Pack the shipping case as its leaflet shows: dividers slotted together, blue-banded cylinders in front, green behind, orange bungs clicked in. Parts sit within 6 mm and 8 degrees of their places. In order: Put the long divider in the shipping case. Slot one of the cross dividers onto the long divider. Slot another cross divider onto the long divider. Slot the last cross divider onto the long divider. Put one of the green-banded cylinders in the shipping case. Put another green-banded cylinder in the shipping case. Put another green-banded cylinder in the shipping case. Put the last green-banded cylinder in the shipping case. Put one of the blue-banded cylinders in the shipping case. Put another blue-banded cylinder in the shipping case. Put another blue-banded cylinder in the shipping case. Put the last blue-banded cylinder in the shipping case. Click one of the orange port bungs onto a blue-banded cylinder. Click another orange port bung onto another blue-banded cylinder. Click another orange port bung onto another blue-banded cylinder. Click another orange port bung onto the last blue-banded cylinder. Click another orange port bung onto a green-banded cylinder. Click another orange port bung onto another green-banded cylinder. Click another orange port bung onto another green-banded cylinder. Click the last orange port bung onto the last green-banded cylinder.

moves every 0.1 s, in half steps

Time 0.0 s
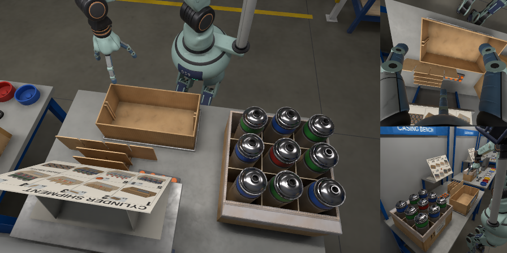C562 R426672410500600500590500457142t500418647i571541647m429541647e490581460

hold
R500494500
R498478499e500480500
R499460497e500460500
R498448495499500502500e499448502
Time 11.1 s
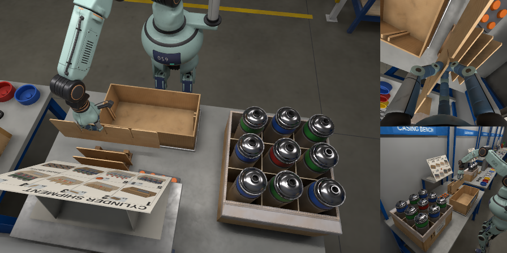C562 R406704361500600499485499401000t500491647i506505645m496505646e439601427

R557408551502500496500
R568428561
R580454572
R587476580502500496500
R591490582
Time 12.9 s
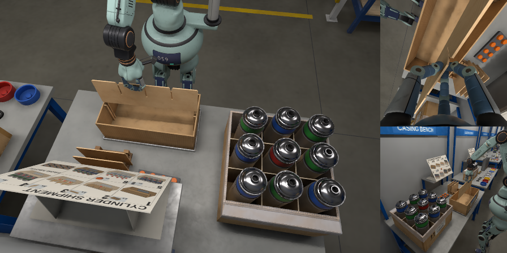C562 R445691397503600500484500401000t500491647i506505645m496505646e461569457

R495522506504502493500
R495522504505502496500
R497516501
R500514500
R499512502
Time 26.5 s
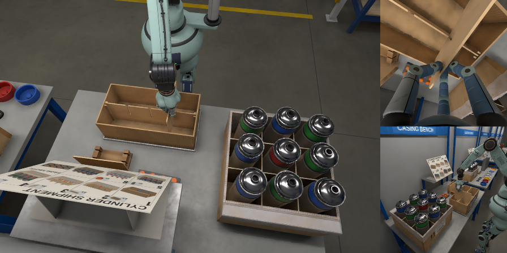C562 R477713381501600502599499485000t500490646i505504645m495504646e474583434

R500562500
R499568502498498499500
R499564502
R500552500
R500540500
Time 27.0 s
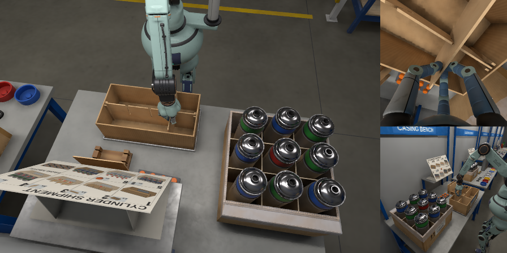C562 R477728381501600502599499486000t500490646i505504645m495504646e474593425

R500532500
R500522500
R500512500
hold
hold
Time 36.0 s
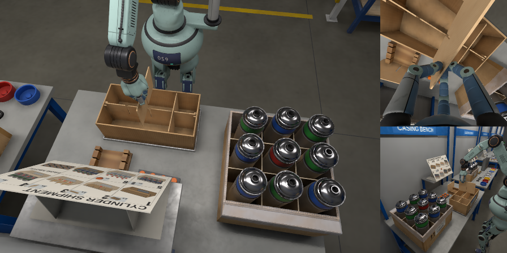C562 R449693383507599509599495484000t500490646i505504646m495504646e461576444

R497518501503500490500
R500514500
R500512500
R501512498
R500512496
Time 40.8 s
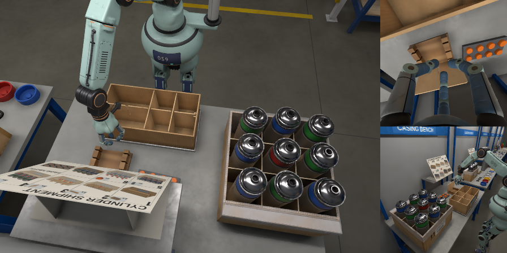C562 R415721351502599484553485416022t500481647i516509646m483510647e442605423

R412502417485564495500
R415502416483562494500
R421500422484558492500
R428500430485552490500
R446502448488538494500
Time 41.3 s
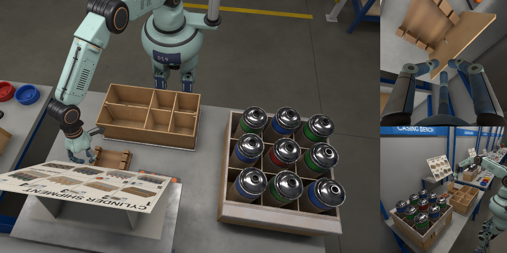C562 R393721330497596472499472404022t500481647i516509646m483510647e432626417

R463502463491526495500
R482500482494514499500
hold
hold
R501500498
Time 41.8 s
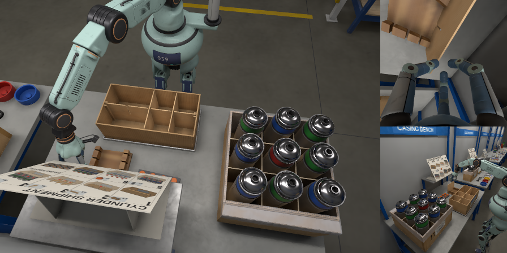C562 R388721325495595468487468406022t500481647i516509646m483510647e430632416

hold
hold
hold
R500516500
R500532500499500497500
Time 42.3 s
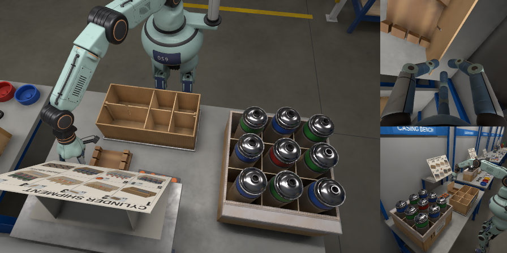C562 R388724325495595468487468406022t500481647i516509646m483510647e430633416

R501536498
R501534498
R500532500
R500528500
R500516500
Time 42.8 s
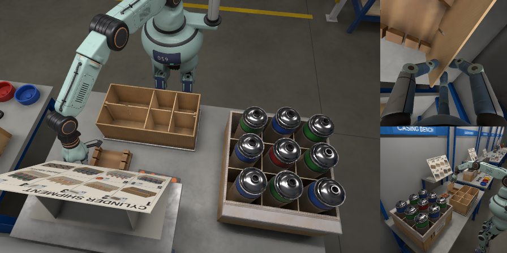C562 R388732324496595468486468406022t500481647i516509646m483510647e429640415

hold
hold
hold
Rt500506500i496498500m505497500
hold
Rt500506500i496498500m505497500
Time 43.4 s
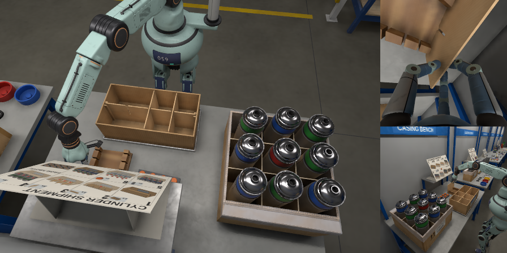C562 R388732324496595468486467406016t500485647i514508647m486508647e429640415

Rt500506500i496497500m505497500
Rt500506500i496497500m505497500
Rt500501500i495497500m505496500
Ri495497499m506496499
Ri494496499m506495499
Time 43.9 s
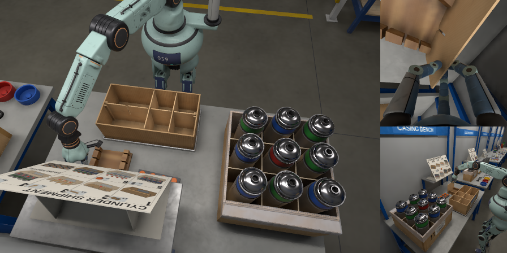C562 R388732324496595468486467406006t500487648i509506647m492506648e429640415

Ri494496499
Rt500507497i494496496m507495495
Rt500516492i484490488m518489487
Rt500524486i475485478m527484477
Rt500525484i473484476m528483474
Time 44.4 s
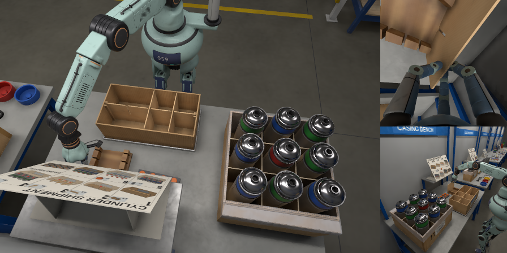C562 R388732324496595468486468406000t500490647i506505646m495504647e429640415

Rm528483475
Ri474484477
hold
Rt500523486
hold
R500490500
R500472500
R500456500
R500448500
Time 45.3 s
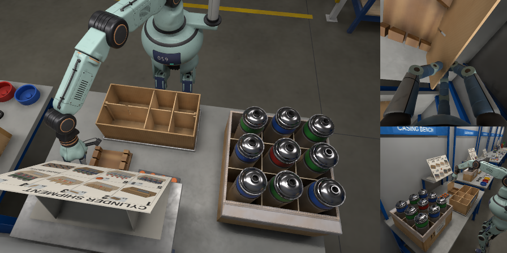C562 R388727324496595468486468406000t500490646i506505646m496505647e429636415

R504444509503492504500
R512438524505478507500
R521428542511464510500i474484478m527483476
R526418556516452513500
R528412564519444512500
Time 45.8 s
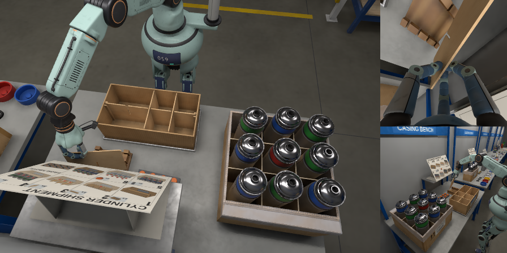C562 R392709333496596473513474404000t500490646i506504645m496504646e433616420

R532408566520442510500
R533416568518442509500
R537428573519440507500
R544450581520438506500
R552478587520438506500
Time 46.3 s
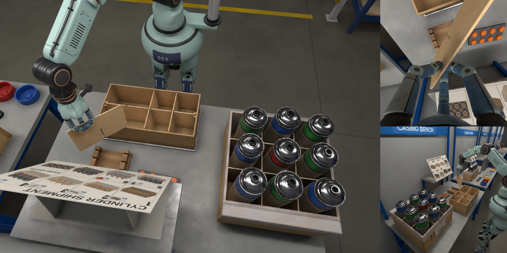C562 R402689353499599487564491423000t500490646i506504645m496504646e440593432

R557498594519438503500t500524485
R560508598518440500500
R557512594517442497500
R556512589517446497500
R548510574514454498500
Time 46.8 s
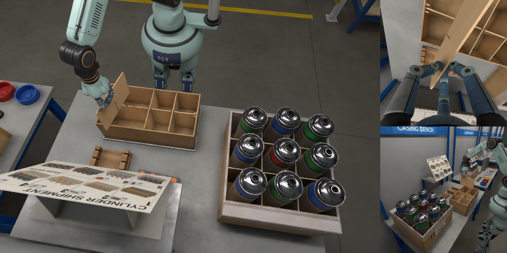C562 R418690379500600501595500467000t500490646i506504645m496504646e449580443

R534508553511466497500
R519506532506480496500
hold
hold
R501500498502500501500
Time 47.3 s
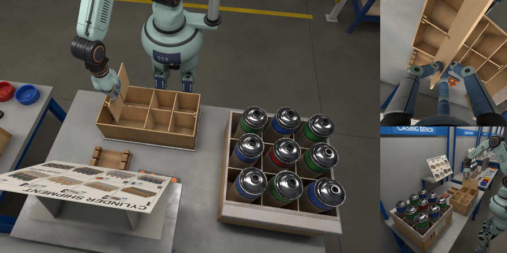C562 R422691387501600506599500484000t500490646i506504645m496504646e451577446

hold
hold
hold
hold
R499512502501502494500
R496520503502502487500
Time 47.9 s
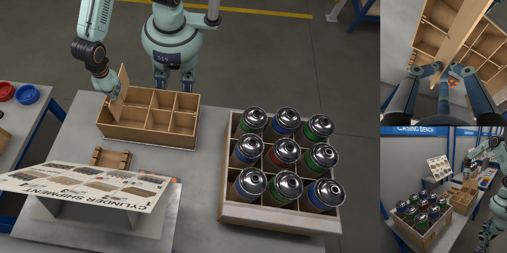C562 R423692387502600507599499483000t500490646i506504645m496504646e450578445

R496522503501502489500
R498518504501502494500
R499514502
R500512500
R499512497
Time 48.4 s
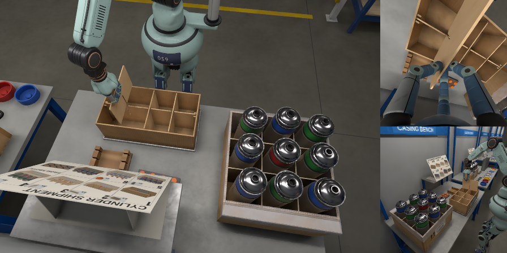C562 R422697387508599508598494482000t500490646i506504645m496504646e448580443

R500510496
R501508494498500499500
R500508496496500500500
R499510502
R501512507496500500500
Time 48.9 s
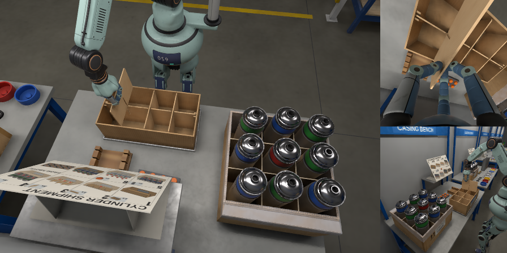C562 R422699387508600506598493482000t500490646i506504645m496504646e447581442

R501514507495500502500
R501516507495500502500
R502522505
R500526504497500501500
R500530504497500501500
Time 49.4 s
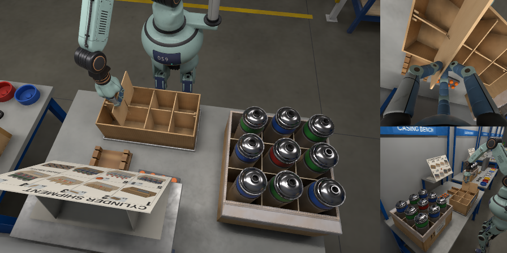C562 R422705388507600502598493483000t500490646i506504645m496504646e447582442

R500528504497500501500
R501518503
R502506501498500499500
hold
hold
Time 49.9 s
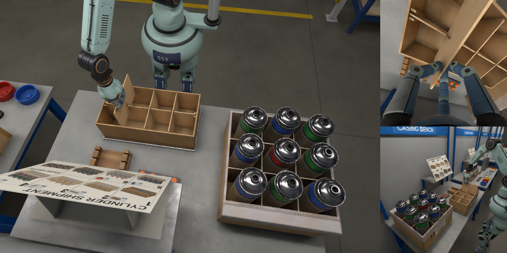C562 R423709389507600500598493483000t500490646i506504645m496504646e446583441

R500518500
R500538500
R498554499
R498562499
R500566500
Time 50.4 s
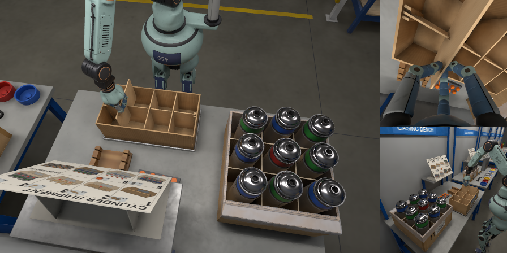C562 R422719389507600500598493483000t500490646i506504645m496504646e443589435

R500566500
R500554500
R500540500
R500530500
R500524500
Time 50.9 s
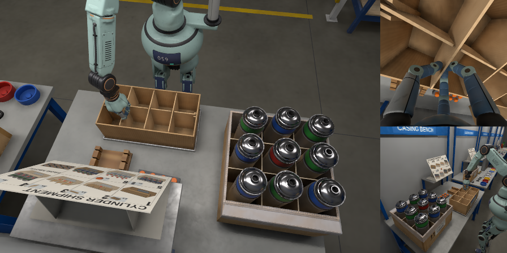C562 R422733389507600500598493483000t500490646i506504645m496504646e440597429

hold
R500502500
R500502500
hold
R500502500502500501500t500518490i480488485m521487484
Rt500506497i493496496m508495496
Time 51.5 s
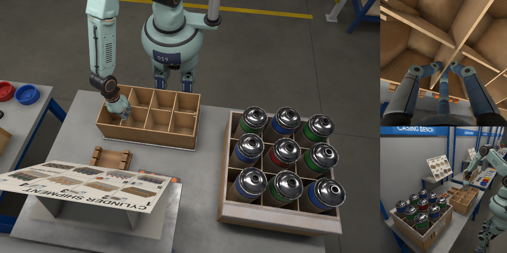C562 R422734389507600501598493483000t500490646i506504646m496504646e440598428

R500504500t500499500i501500500m499500500
Rt500497500i503501500m497501500
Rt500495500i504502500m496502500
R500488500t500490499i508504500m489505499
R500468500i508504500m488505499
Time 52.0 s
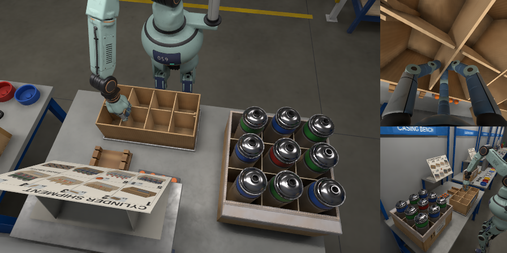C562 R422734389507600501598494483010t500484647i510506646m491506647e440598429

R500454500t500497500m492504500
R500452500i503502501m497501501
R500456500
R500468500
R500484500
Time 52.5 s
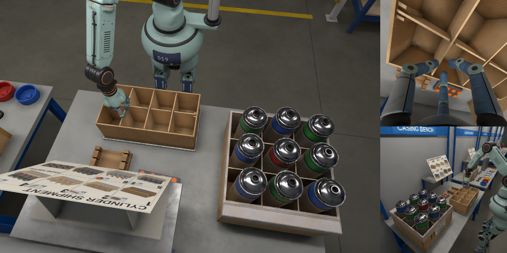C562 R422723389507600501598494483023t500481647i516510647m484510647e442590434

hold
hold
hold
R521494497t500489500i510506500m490506500
R548486493t500477500i520511500m479512500
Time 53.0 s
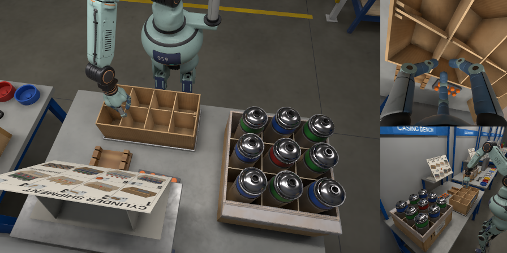C562 R426721388507600501598493483031t500475647i520512647m480512647e444590434

R579478486499500502500t500469500i530517500m470517500
R599472481t500466500i533519499m467519499
R614466479t500475499i524514499
R618466479500498500500t500485499
R622464477499498502500
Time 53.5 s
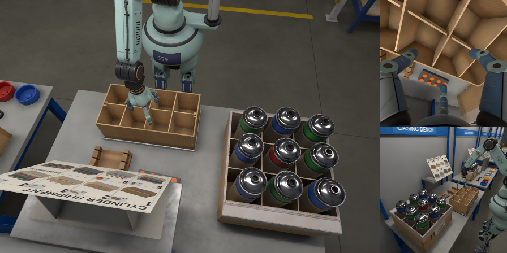C562 R454713383505600500599495483112t500436646i555532647m445532646e459583436

R621464479t500498500
R623464479500500500500
R621466479500500500500
R624464478
R623464479500500500500
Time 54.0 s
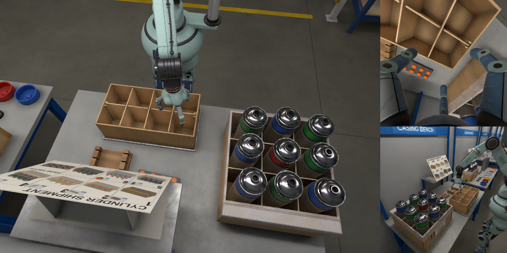C562 R487703377503600500599497483114t500435646i556533646m444532646e476580439

R618466479
R618466479500498500500
R621466479
R621464479500500500500
R618466479
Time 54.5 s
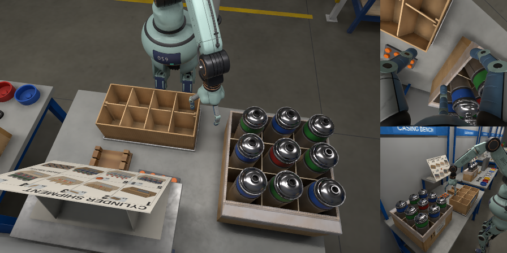C562 R520693372501600500599499484114t500435646i556533646m444532646e491582439

R623466479500500500500
R621466479
R621464479500500500500
R613468481499500502500
R603472483
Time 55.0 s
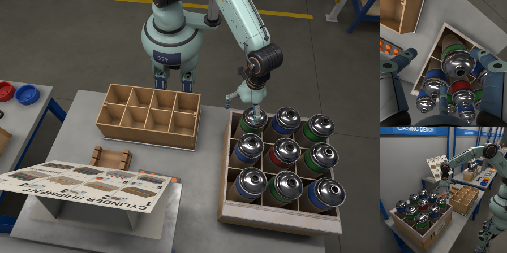C562 R552684366499600500599501484114t500435646i556533646m444532646e507591435

R582478485
R555484490
R527492496
hold
hold
